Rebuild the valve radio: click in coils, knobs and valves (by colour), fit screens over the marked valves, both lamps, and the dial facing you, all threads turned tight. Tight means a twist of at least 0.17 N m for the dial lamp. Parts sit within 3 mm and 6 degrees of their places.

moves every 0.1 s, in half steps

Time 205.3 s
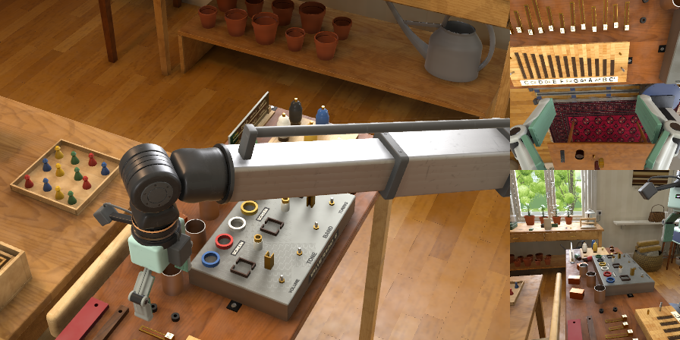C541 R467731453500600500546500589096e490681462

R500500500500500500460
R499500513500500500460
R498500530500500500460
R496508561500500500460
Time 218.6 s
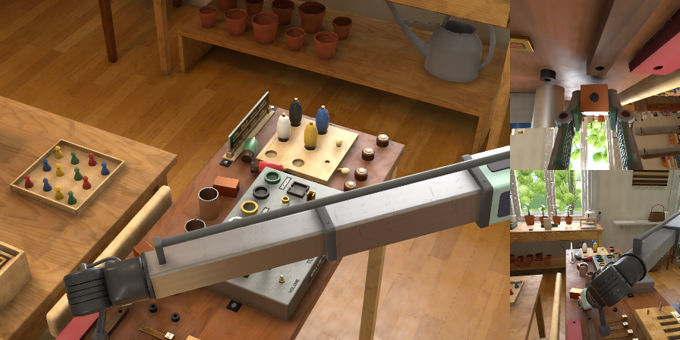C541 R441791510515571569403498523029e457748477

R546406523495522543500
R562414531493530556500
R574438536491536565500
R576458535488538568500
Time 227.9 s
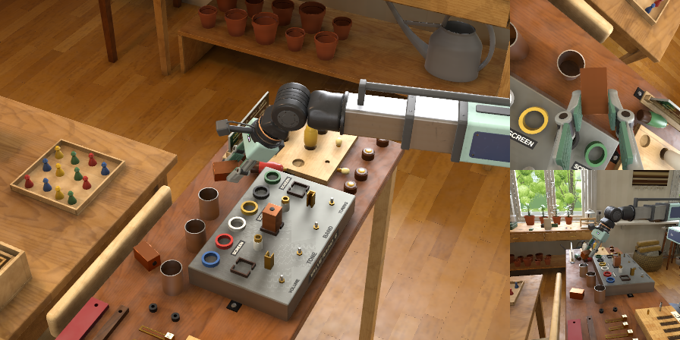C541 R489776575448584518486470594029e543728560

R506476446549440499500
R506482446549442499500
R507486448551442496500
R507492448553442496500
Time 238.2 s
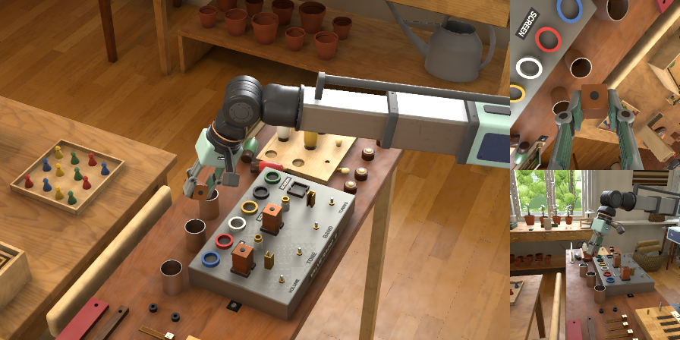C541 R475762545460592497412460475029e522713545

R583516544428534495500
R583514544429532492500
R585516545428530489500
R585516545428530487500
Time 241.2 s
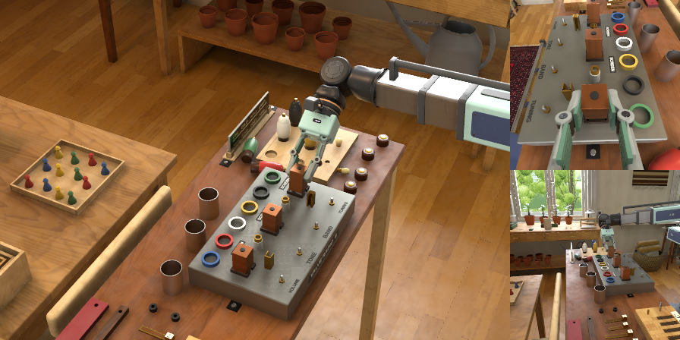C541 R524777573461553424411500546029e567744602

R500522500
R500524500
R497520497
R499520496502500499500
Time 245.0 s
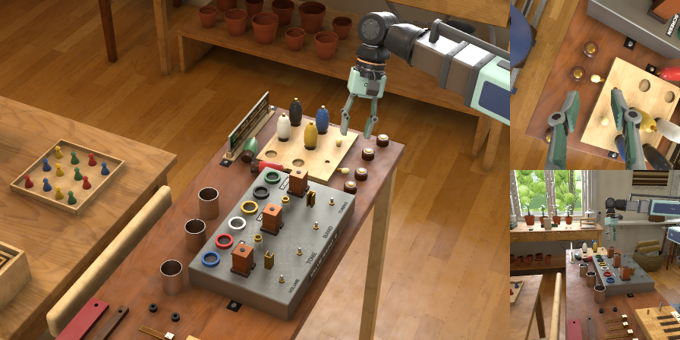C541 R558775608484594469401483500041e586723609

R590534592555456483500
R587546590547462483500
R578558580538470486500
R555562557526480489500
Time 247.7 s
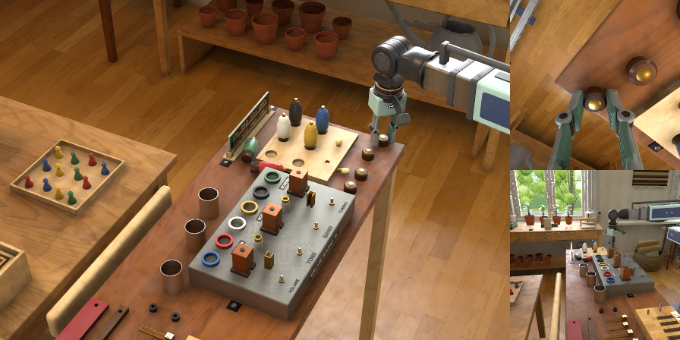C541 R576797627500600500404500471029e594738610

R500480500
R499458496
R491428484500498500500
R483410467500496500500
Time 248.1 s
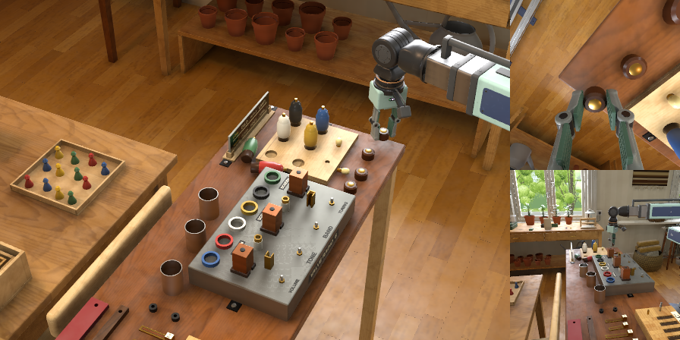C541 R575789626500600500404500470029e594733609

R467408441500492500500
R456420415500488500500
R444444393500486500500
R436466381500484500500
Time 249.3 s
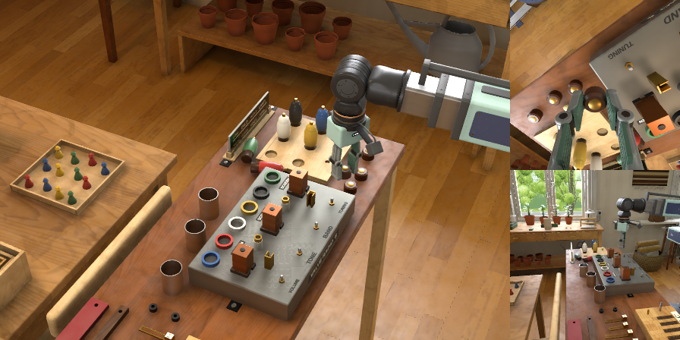C541 R546775572500600500415500448029e571720566

R453510411
R465512435
R479512462
hold
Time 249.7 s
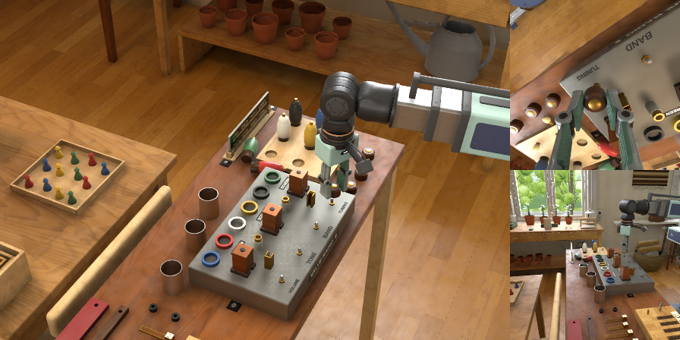C541 R541777561500600500416500446029e565722556

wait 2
R500500500
hold
R500502500
R499508502
R499514504502500501500
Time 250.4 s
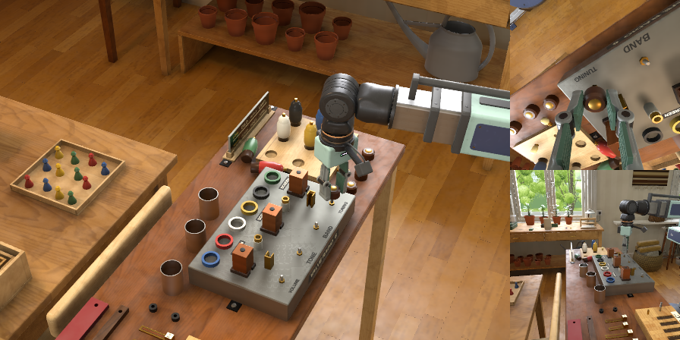C541 R541777561500600500416500446029e565722556

R499516504
R501516502
R500516500
R500516500
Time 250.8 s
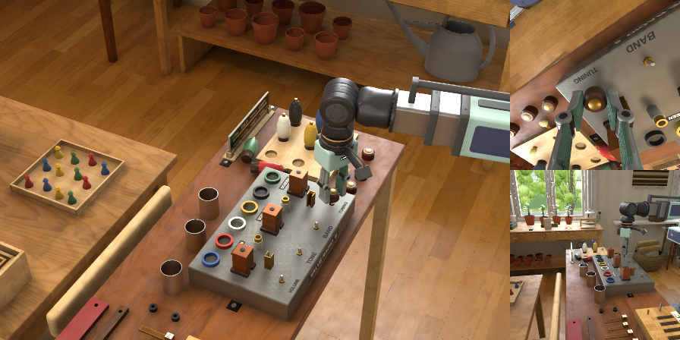C541 R541780562499600501416500446029e565724556

R500518500
R500518500
R500520500
R500520500
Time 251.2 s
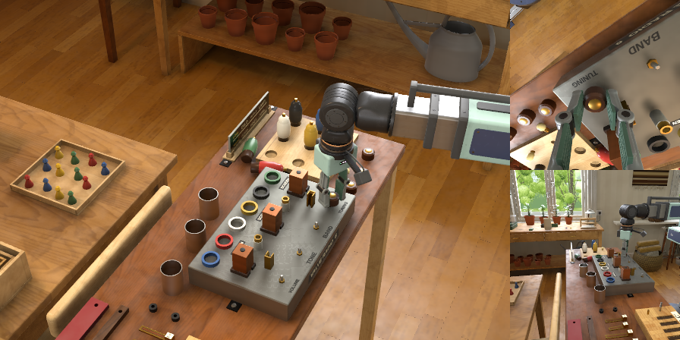C541 R541783562499600501416500446029e565727556

R500522500
R500524500
hold
hold
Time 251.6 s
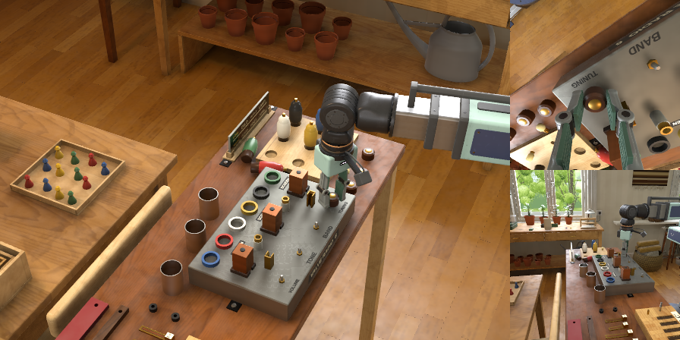C541 R541783561499600501416499446029e565727556

hold
R500512500499500498500
R500504500499500498510
R500502500499500498509
hold
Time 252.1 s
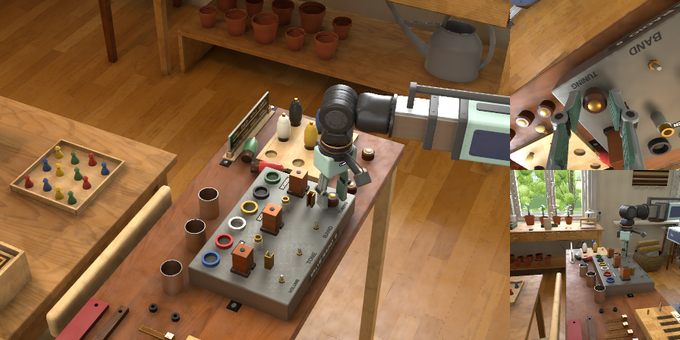C541 R540784562500600501416500446039e565727556

hold
R500494500
R500480500
R503464503
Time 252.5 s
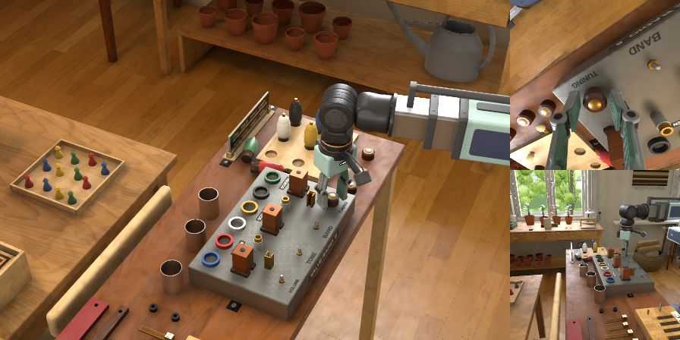C541 R541783561500600501416500446038e565726556

R511452524
R523450547
R538466579
R550486598
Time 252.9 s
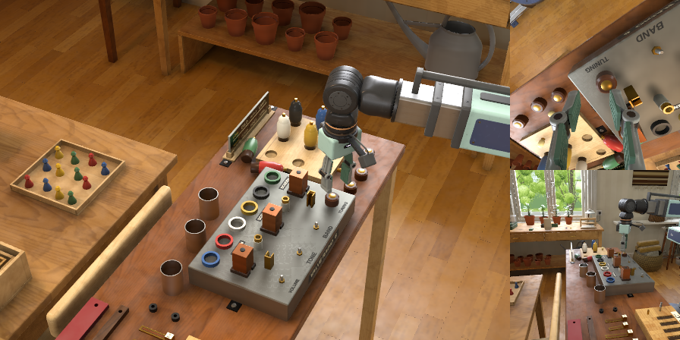C541 R543775567500600500416500446038e568720561

R556504613
R558514619500500500503
R558518621
R558522621
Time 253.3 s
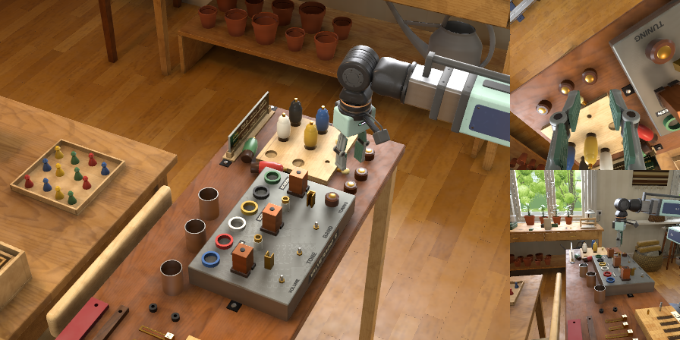C541 R553776586499600500416499446038e576721576

R560524618
R557530615
R552538606
R546544593
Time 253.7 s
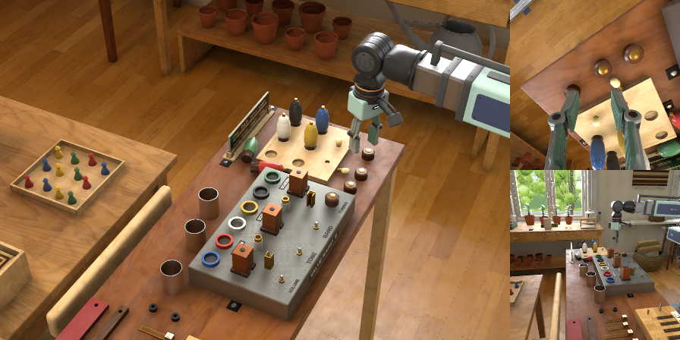C541 R562781605499600500416499446041e583725591

R533546566
R522544542
R510532520
hold
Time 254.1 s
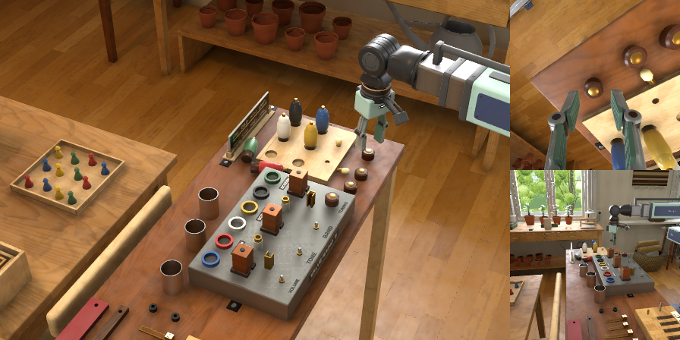C541 R566788614499600500416500446041e586731599

hold
hold
hold
R498508501499502498500
R497518503
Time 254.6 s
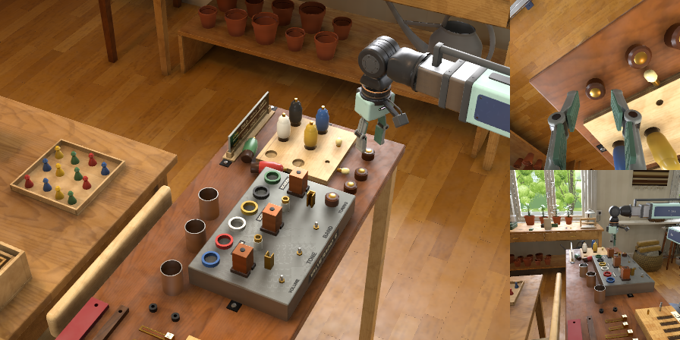C541 R566789614500600500416500446041e586732599

R497534503
R497544503
R498538501
R500526500
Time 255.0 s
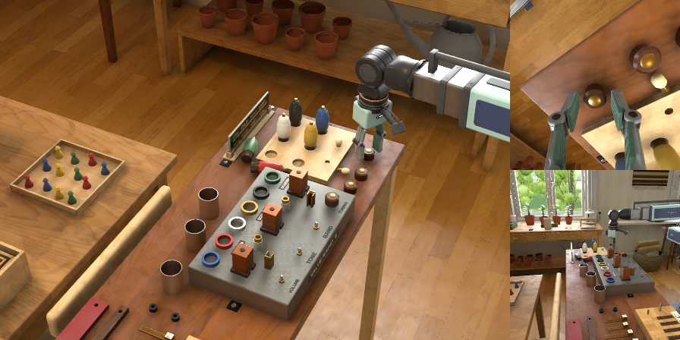C541 R566795615501600500415500447041e585736599

hold
hold
hold
R500500500500500500460
hold
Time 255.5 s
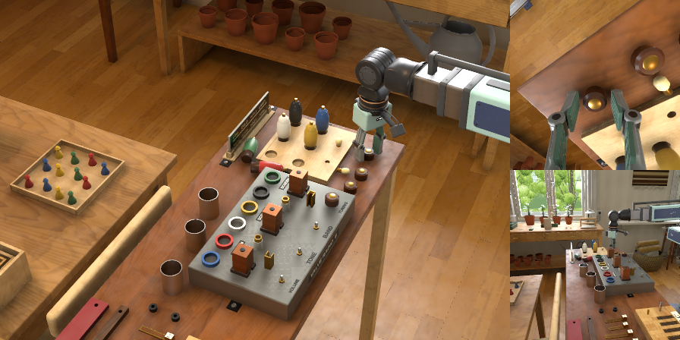C541 R566796615500600500415500447041e585738599

hold
hold
hold
hold
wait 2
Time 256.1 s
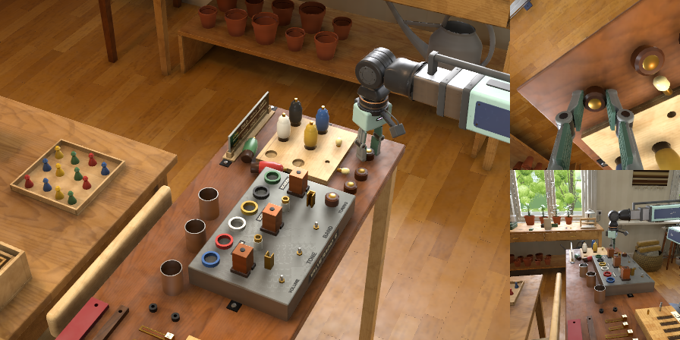C541 R566796615500600500415500447028e585738599

R499482498
R497462497
R494432487
R487414475
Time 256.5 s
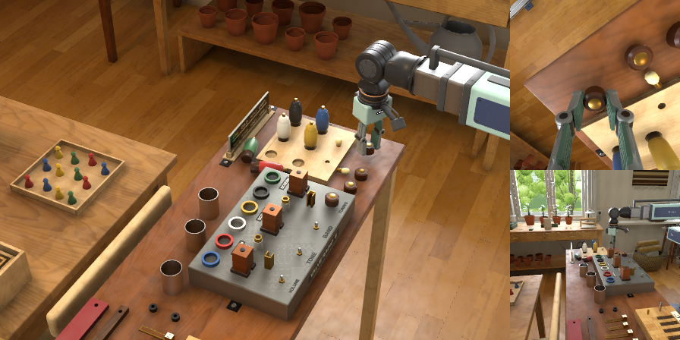C541 R565790614500600500415500447028e585734599

R476406451
R465414425
R455434403
R446456388
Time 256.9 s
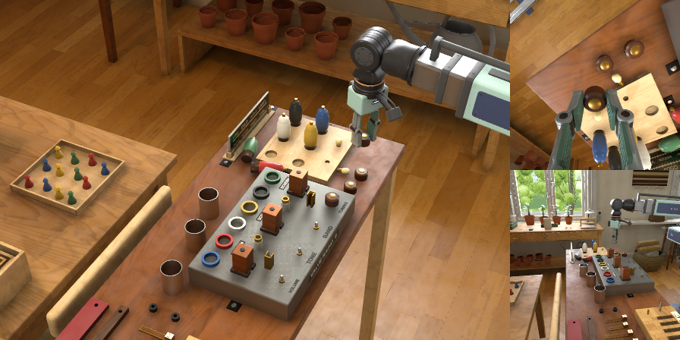C541 R560776602501600500415501447028e582722590

R442476381
R439486378
R441492375
R441494375
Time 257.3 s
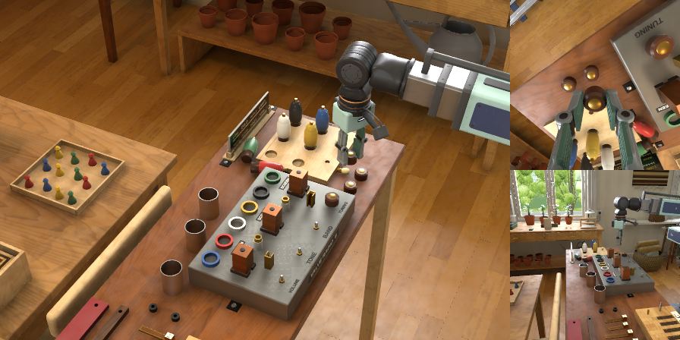C541 R550774582501600501415501447028e574719575

R441496375
R441496377498498501500
R439496376
R441498377
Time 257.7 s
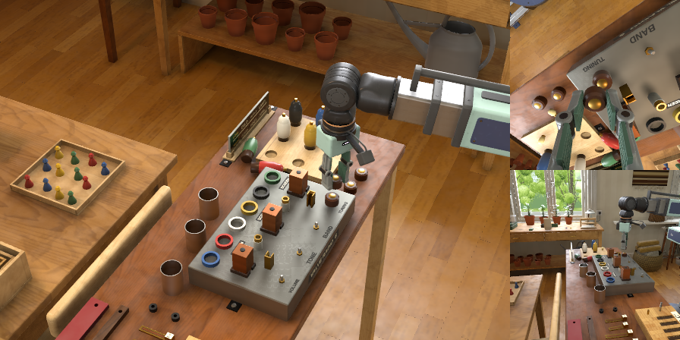C541 R540773562501600500416501446028e566719558

R443504385
R450510395
R461520419
R474524445
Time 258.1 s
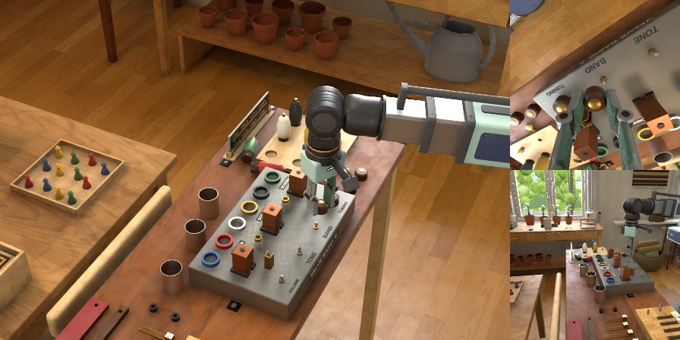C541 R533775546501600500416501446028e558720544

R486520471
hold
hold
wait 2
R500508500501500502500
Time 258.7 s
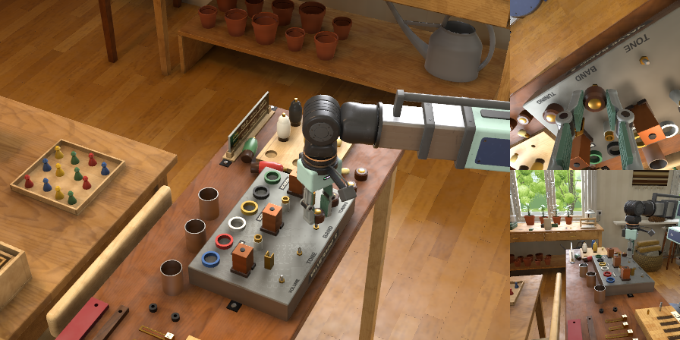C541 R531777543500600500416500446028e556722542

R499514502
R499518502
R499516502
R500516500
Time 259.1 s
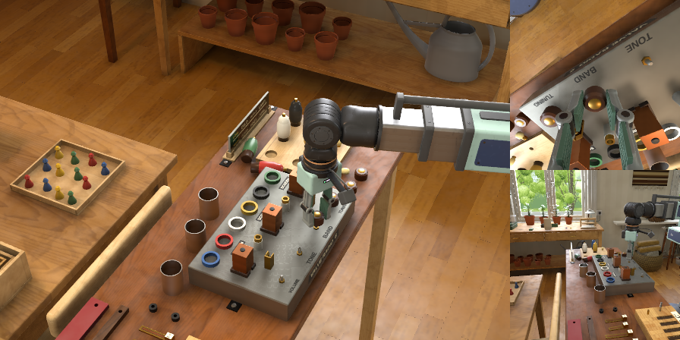C541 R531779544500600500416500446028e556724542

R500516500
R500518500
R500518500
R500520500
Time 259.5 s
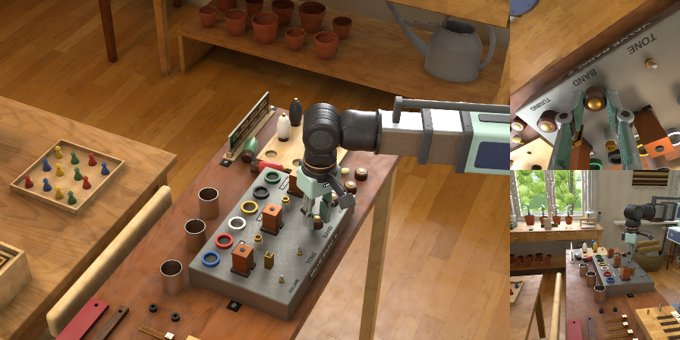C541 R531782544500600500416500446028e556726542

R500522500
R500522500
R500526500
hold
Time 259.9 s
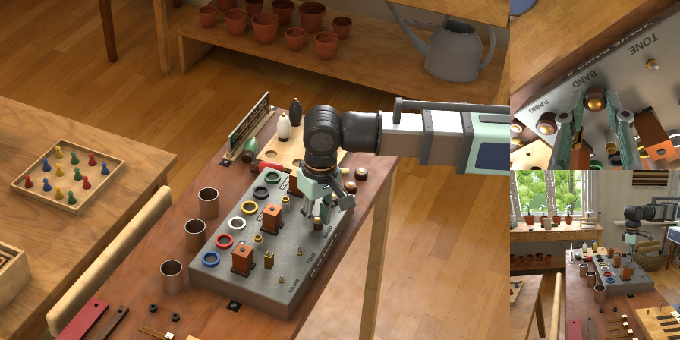C541 R531783544499600500416499446028e556727542

R500526500
hold
hold
R499514498
R499504498500500500510
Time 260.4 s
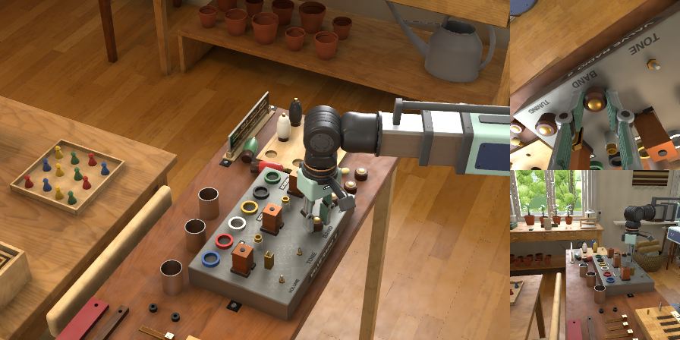C541 R531783544499600500416499446028e556727542

R499502498
hold
hold
R501494502
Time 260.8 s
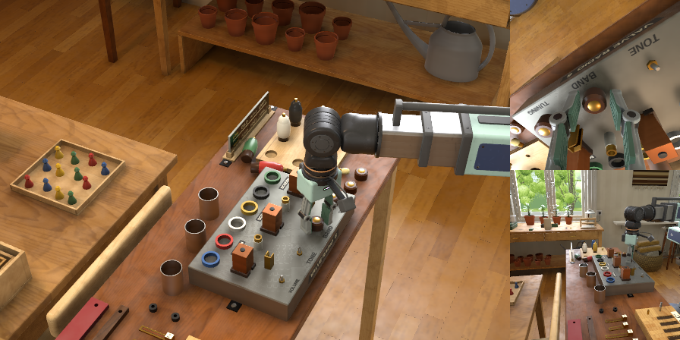C541 R531783543499600500416499446038e557727541

R500480500
R503462503
R513444523
R528438548
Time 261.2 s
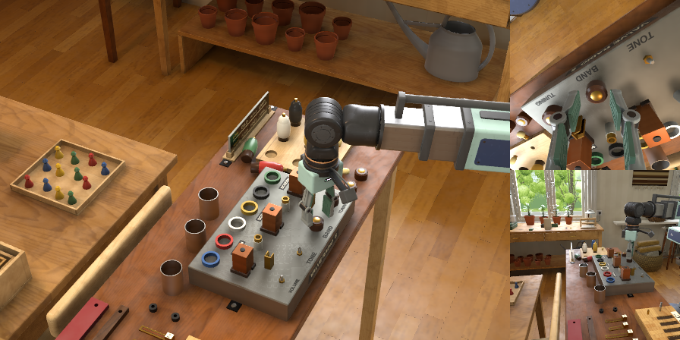C541 R532777545499600500416499446038e557723542

R543452580
R557476602
R565500615499500498500
R566512621
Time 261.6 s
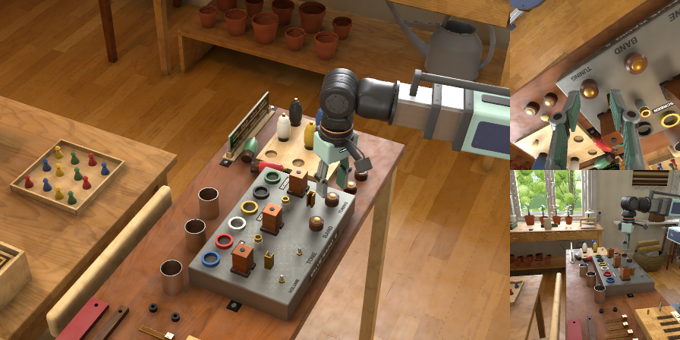C541 R541773561499600500416499446038e565718554

R567518623
R567522623
R568528620
R565534617
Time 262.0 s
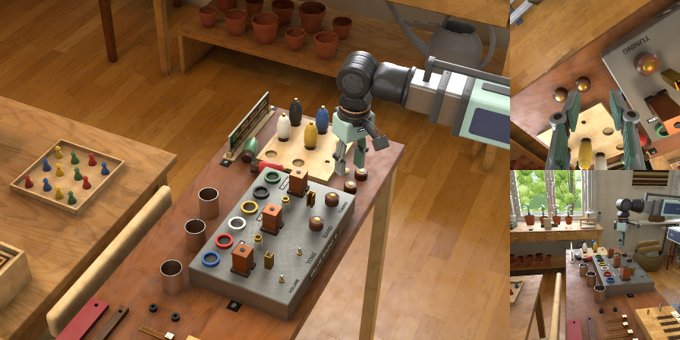C541 R552777581500600499416499446038e574721570

R560546606
R550556592
R536558565
R521552540
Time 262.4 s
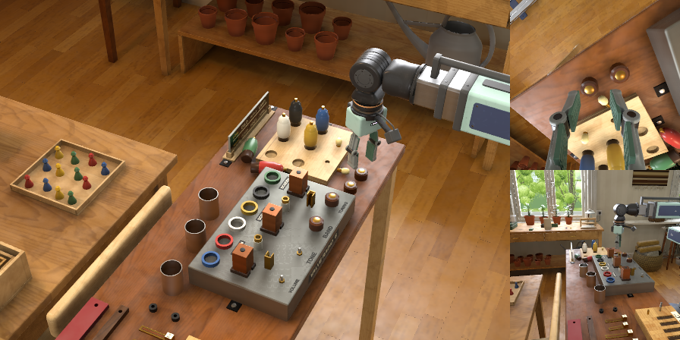C541 R560785595500600499416499446038e581728583

R509536518
hold
hold
hold
hold
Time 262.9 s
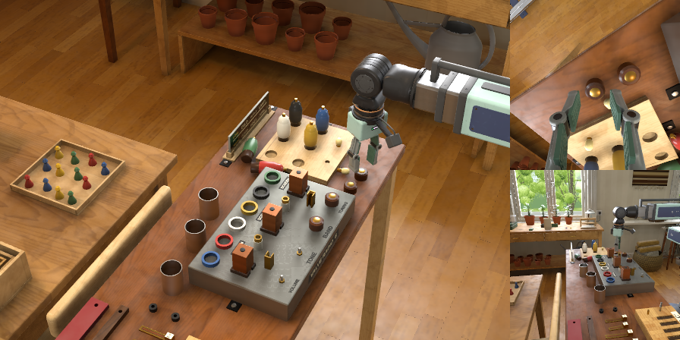C541 R560789596500600500416500446038e582731584

R498516501
R499530502
R499540502
R499538502
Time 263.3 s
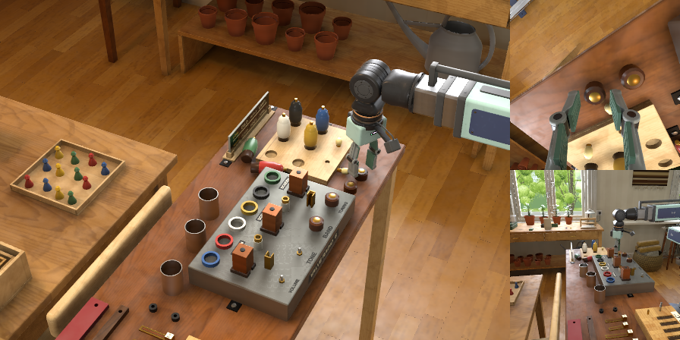C541 R560793597500600500416500446038e582734584

R500528500
R500520500
hold
hold
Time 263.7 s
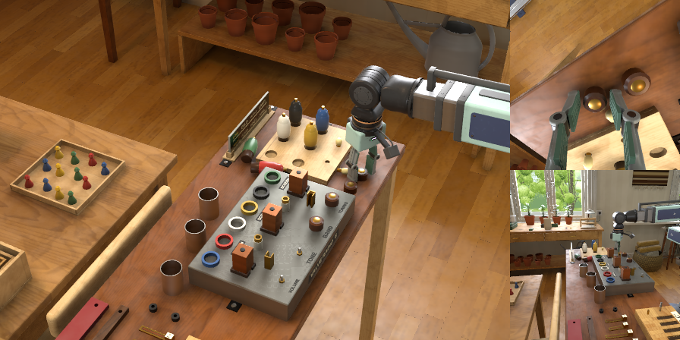C541 R560796597500600500416500446038e582738584

hold
R500500500502500499462
hold
hold
hold
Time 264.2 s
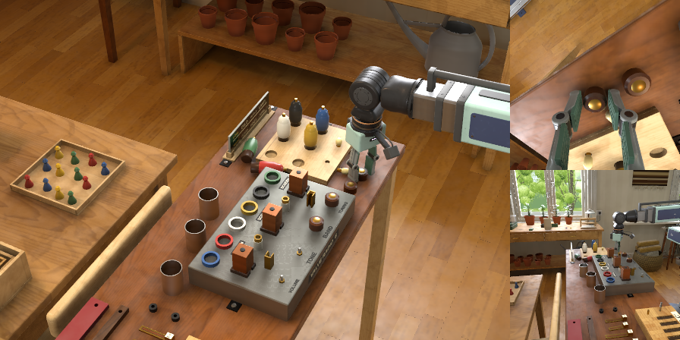C541 R560796597500600501416500446029e582738584

hold
hold
hold
hold
R498482501
